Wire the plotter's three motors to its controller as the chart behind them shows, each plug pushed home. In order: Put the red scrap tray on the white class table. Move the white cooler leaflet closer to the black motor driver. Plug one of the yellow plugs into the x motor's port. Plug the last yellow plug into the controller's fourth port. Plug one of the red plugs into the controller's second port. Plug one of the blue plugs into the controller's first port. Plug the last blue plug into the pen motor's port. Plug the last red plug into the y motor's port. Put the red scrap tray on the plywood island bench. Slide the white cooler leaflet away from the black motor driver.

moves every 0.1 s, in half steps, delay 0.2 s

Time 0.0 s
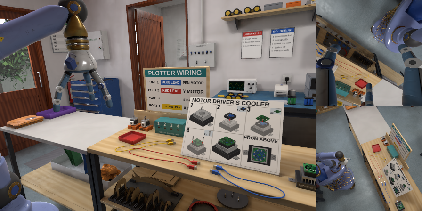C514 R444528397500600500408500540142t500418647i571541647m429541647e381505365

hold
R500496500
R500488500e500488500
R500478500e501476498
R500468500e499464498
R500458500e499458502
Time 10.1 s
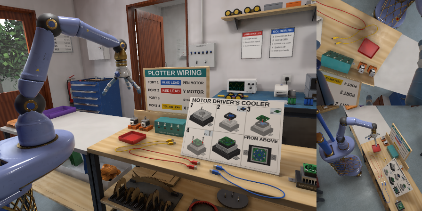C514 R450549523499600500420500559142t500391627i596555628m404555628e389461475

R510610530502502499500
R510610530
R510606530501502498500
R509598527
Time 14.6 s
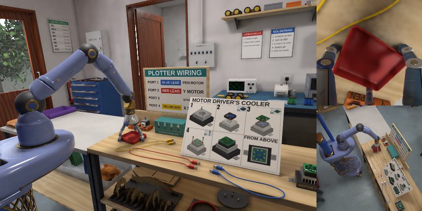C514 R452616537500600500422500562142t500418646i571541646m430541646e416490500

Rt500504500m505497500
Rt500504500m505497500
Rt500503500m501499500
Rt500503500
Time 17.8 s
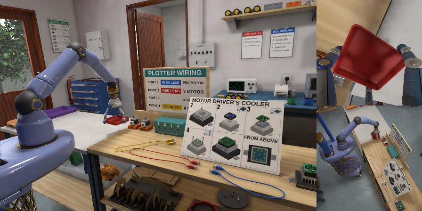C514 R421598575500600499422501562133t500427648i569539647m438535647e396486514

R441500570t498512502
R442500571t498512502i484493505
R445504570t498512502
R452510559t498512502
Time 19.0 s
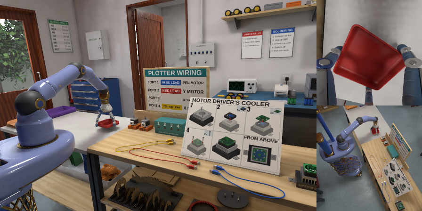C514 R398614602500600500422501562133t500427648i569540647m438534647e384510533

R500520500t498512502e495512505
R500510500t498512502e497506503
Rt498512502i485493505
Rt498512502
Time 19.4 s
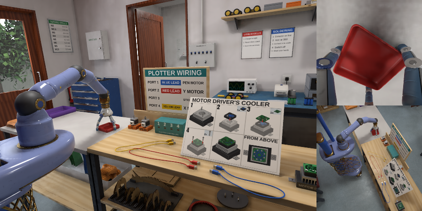C514 R398620602500600500422500562133t500427648i570539647m438534647e384514535

Rt498512502m524488502
Rt498512502
Rt498509502i489495504m518491502
Rt499503501i496498502m506497502
Rt500499500i501500500m499500500
Rt500499500i501500500m499501500
R500502500t500498500i501501499m499501500
Rt500498500i501501499m499501500
Rt500494499i504503497m494504500
Rt500486495i510507493m486509496
Rt500480490i513509490m481512491
Rt500481488i515510488m483511488
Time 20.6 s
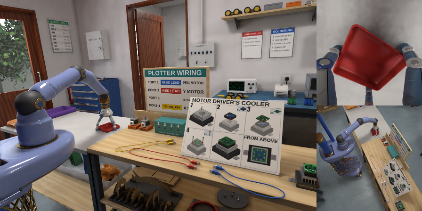C514 R398621602500600500422500562142t500421647i575542644m432538647e384515535

Rt500482487i515509489m485510488
Rt500486489i510506492m488507490
Rt500492493
hold
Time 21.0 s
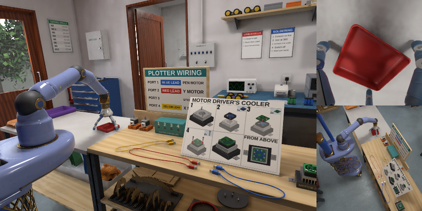C514 R398621602500600500422500562142t500400635i591553633m413550636e384515535

Rt500500499
Ri499500500
hold
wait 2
R500488500
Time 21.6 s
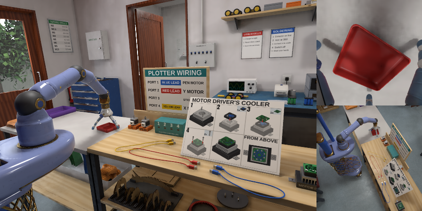C514 R398621602500600500422500562142t500392628i593554631m406554630e384515535

R500472500
R501450498
R501432498
R500422500
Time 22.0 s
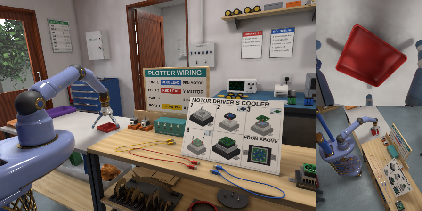C514 R398615602501600500422500562142t500392628i593554631m406554630e384511534

R500426500
R500444500
R500462500
R500482500
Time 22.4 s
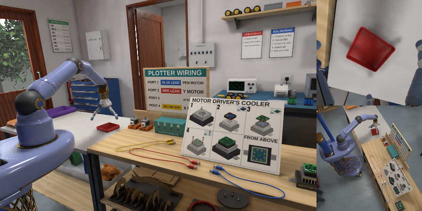C514 R398602602501600500422500562142t500392628i592554631m406554630e383504531

R500494500
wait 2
Rt500501502i501500500m501500501
Rt500507507i496497505m506497506
Rt500516513i487492511m515492512
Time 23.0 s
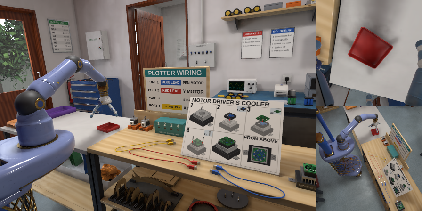C514 R398598602500600500422500562142t500392628i593554631m406554630e383502530

Rt500522515i480488514m520488514
Rt500519512i482489512m518490512
hold
Ri495497503m505497503
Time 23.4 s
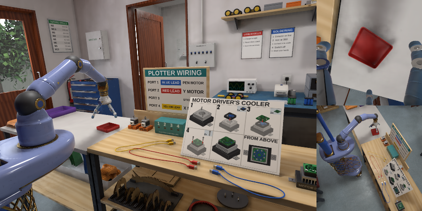C514 R398598602500600500422500562142t500410642i579546642m421545642e383502530

hold
hold
R497484495500506500500t500505500i495497500m505497500
R494464490498514499500t500511500i490494500m510494500
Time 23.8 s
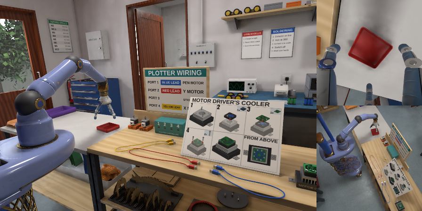C514 R398598602500600500422500562142t500418647i572541646m429541647e383502530

R490436483496528501500t500511500i490494500m510494500
R490414478496540501500t500509500i490495500m509495500
R494404476494550498500t500506500i490495500m509495500
R499402475492556498500t500505500i490494500m509495500
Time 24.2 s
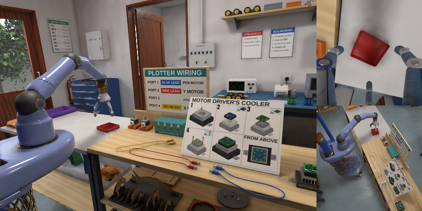C514 R397591600500600499429501570127t500428647i562536647m438536647e381497528

R504404480490560499500t500505500i490494500m509495500
R507408481490564499500t500507500i496498500m508495500
R508412479492564500500t500508500i496498500m503498500
R505414474492564500500t500508500i497498500m503498500
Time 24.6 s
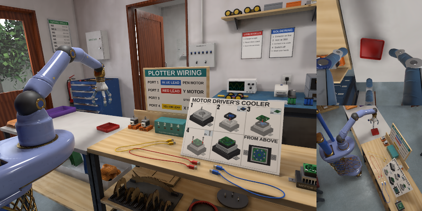C514 R397571595500600494461506592106t500436647i551529647m449530647e378488523

R502422470490562499500t500499500i496497500m504498500
R501428467490562499500t500509500i483490498m518490498
R502436465492562500500t500501500i499500500m501500500
R502440465492558500500t500501499i502501500m498501500
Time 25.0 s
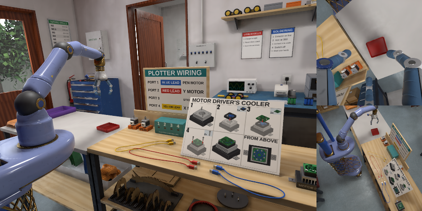C514 R398553590496599489507512599093t500444647i546527647m454527647e377484520

R501456473492542500500t500500499i508505500m492505500
R501472484494528498500i504502500
R500486494498514499500
Rm499500500
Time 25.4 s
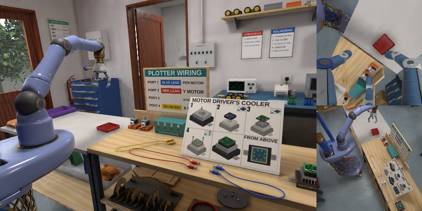C514 R398541583492599486545517588088t500446647i544525647m457525647e376480516

hold
hold
B500499500
B500496500
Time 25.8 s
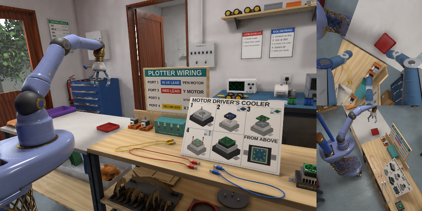C514 R398539583491598485551517585089t500447646i546526647m455526647e376479515

R501500498 B500491500
B501486500
B501481500
B501476500
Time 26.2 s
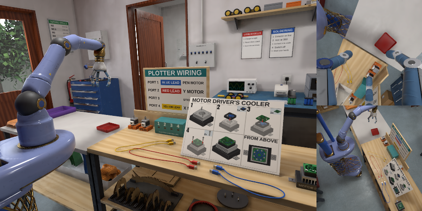C514 R399539582491598485550517585089t500447646i546526647m454526647e378479514

B500472501
B500468501
B501463500
B501458500
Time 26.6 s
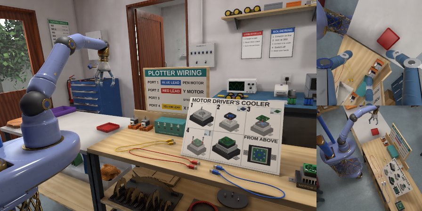C514 R408539577491598485550517585089t500447646i546526647m454526647e386479510

B501454501
B501451501
B501448500
B501444500
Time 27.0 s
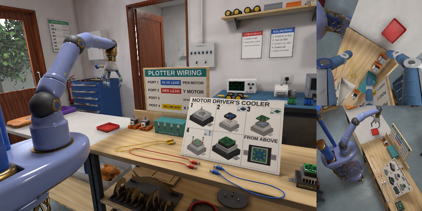C514 R423539569491598485550517585089t500447646i546526647m454526647e401479501

B502441501
B502439501
B501437501
B501435501
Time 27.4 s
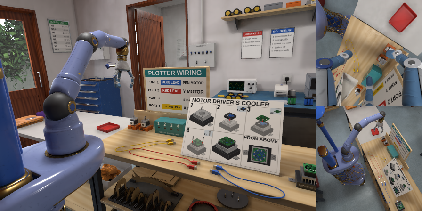C514 R443539557491598485550517585089t500447646i546526647m454526647e422479490

B502434501
B502432500
B501431500
B501431501
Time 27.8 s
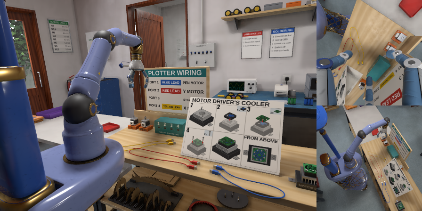C514 R467539545491598485550517585089t500447646i546526647m454526647e445479477

B502431501
B502431501
B501432501
B501432501
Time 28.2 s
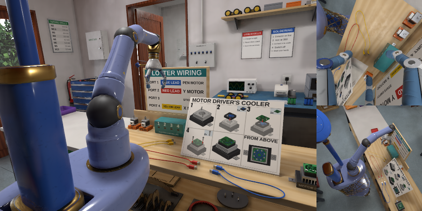C514 R492539531491598485550517585089t500447646i546526647m454526647e471479463

B502434500
B502435500
B501438501
B501440501
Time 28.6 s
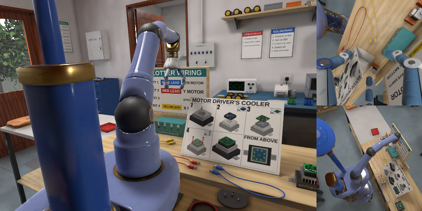C514 R517539517491598485549517585089t500447646i546526647m454526647e496479449

B501442501
B502445501
B501448500
B501451500
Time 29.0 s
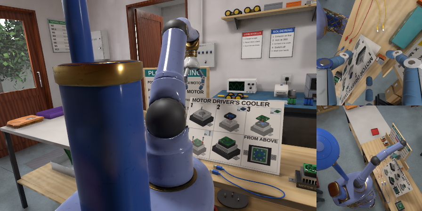C514 R542539503491598485549517585089t500447646i546526647m454526647e524479435

B501455500
B501459501
B501464501
B501468500
